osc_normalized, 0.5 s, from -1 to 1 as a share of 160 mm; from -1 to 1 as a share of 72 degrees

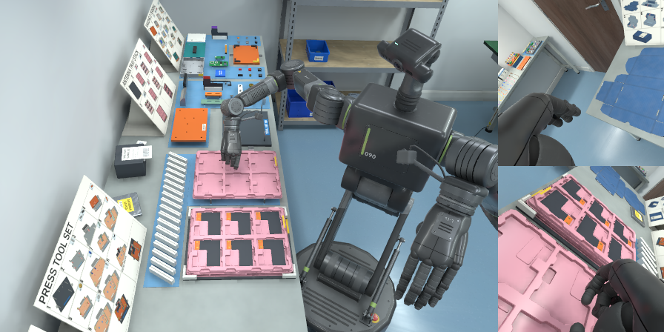R 163 -501 74, 3 1 -100, 82 57 3, 13, tips 17 27 106, 18 65 107, 6 43 73, -10 40 66, -21 39 59. L 604 165 489, 0 0 -100, -100 0 0, 96, tips 15 12 123, 21 -106 124, 4 -106 125, -13 -107 122, -28 -104 102. Base. Camera 1109 106 1095, -64 -37 -67, -53 85 4

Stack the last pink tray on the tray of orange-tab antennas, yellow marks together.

[-0.046, 0.011, -0.095, 0.005, -0.001, 0.002, 0.73, 0.000, -0.016, 0.002, -0.001, 0.031, 0.011, 0.000, 0.000, 0.018, 0.000, 0.000, 0.013, 0.000, 0.000, 0.012, -0.001, -0.001, 0.001, 0.000, 0.000, 0.000, -1.00, 0.000, 0.000, 0.000, 0.000, 0.000, 0.000, 0.000, 0.000, 0.000, 0.000, 0.000, 0.000, 0.000, 0.000, 0.000, 0.000, 0.000, 0.000]
